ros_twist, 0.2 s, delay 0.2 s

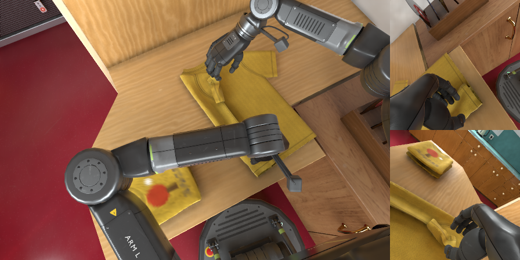R 607 -42 905, -1 0 -100, -13 99 0, 31, tips 15 24 124, 21 70 125, 4 70 125, -13 71 122, -27 73 110. L 331 -35 895, -5 28 -96, -17 94 28, 27, tips 15 -26 124, 21 -68 125, 4 -68 125, -13 -68 121, -27 -70 109. Base. Camera 245 159 1532, 33 -8 -94, -33 -94 -3

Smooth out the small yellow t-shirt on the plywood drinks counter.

right_twist: {linear: {x: 0.008, y: 0.043, z: -0.010}, angular: {x: 0.00, y: 0.00, z: 0.00}}
right_gripper: {position: 0.032}
right_thumb: {thumb_x: 0.000, thumb_y: 0.000, thumb_z: 0.000}
right_index: {index_x: 0.000, index_y: 0.000, index_z: 0.000}
right_middle: {middle_x: 0.000, middle_y: 0.000, middle_z: 0.000}
right_ring: {ring_x: 0.000, ring_y: 0.000, ring_z: 0.000}
right_little: {little_x: 0.000, little_y: 0.000, little_z: 0.000}
left_twist: {linear: {x: -0.004, y: -0.067, z: -0.015}, angular: {x: 0.08, y: 0.01, z: 0.00}}
left_gripper: {position: 0.027}
left_thumb: {thumb_x: 0.000, thumb_y: 0.000, thumb_z: 0.000}
left_index: {index_x: 0.000, index_y: 0.000, index_z: 0.000}
left_middle: {middle_x: 0.000, middle_y: 0.000, middle_z: 0.000}
left_ring: {ring_x: 0.000, ring_y: 0.000, ring_z: 0.000}
left_little: {little_x: 0.000, little_y: 0.000, little_z: 0.000}
cmd_vel: {linear: {x: 0.000, y: 0.000}, angular: {z: 0.00}}
